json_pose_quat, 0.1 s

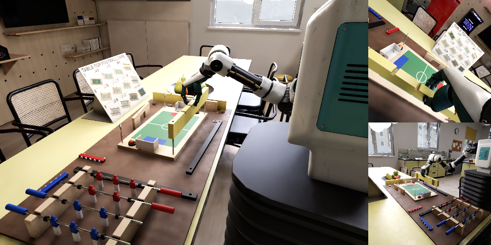R 471 -371 913, -2 -2 -100, 99 10 -2, 15, tips 15 31 124, 24 61 126, 6 61 125, -10 42 56, -22 42 51. Base. Camera 71 478 1286, 41 -80 -45, -89 -46 0
{"arm": {"position": [0.471, -0.371, 0.913], "rotation": [0.002, -0.670, -0.742, 0.014], "gripper": 0.015, "thumb": [0.015, 0.031, 0.124], "index": [0.024, 0.061, 0.126], "middle": [0.006, 0.061, 0.125], "ring": [-0.010, 0.042, 0.056], "little": [-0.022, 0.042, 0.051]}, "base": [0.000, 0.000, 0.000]}

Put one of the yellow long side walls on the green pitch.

{"arm": {"position": [0.471, -0.371, 0.914], "rotation": [0.001, -0.671, -0.742, 0.014], "gripper": 0.000, "thumb": [0.016, 0.047, 0.119], "index": [0.022, 0.052, 0.123], "middle": [0.006, 0.054, 0.122], "ring": [-0.010, 0.041, 0.057], "little": [-0.021, 0.042, 0.051]}}
